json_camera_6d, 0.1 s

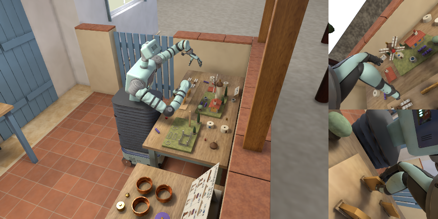R 116 -114 2072, 17 56 81, -93 -20 32, 7, tips 13 29 104, 20 48 105, 5 49 106. L 271 -391 2031, 4 80 60, -96 -14 26, 81, tips 13 10 103, 18 -89 104, 3 -90 105. Base. Camera 1231, -4 -80 -60
{"right": {"position": [0.116, -0.114, 2.072], "rotation": [-0.339, 0.807, -0.483, -0.926, -0.196, 0.322], "gripper": 0.007, "thumb": [0.013, 0.029, 0.104], "index": [0.020, 0.048, 0.105], "middle": [0.005, 0.049, 0.106]}, "left": {"position": [0.271, -0.391, 2.031], "rotation": [-0.290, 0.585, -0.758, -0.956, -0.142, 0.256], "gripper": 0.081, "thumb": [0.013, 0.010, 0.103], "index": [0.018, -0.089, 0.104], "middle": [0.003, -0.090, 0.105]}, "base": [0.000, 0.000, 0.000]}

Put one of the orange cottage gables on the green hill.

{"right": {"position": [0.116, -0.114, 2.072], "rotation": [-0.339, 0.807, -0.483, -0.926, -0.196, 0.322], "gripper": 0.000, "thumb": [0.013, 0.032, 0.104], "index": [0.020, 0.043, 0.105], "middle": [0.005, 0.043, 0.106]}, "left": {"position": [0.271, -0.391, 2.031], "rotation": [-0.290, 0.585, -0.757, -0.956, -0.142, 0.256], "gripper": 0.081, "thumb": [0.013, 0.010, 0.103], "index": [0.018, -0.089, 0.104], "middle": [0.003, -0.090, 0.105]}, "base": [0.000, 0.000, 0.000]}
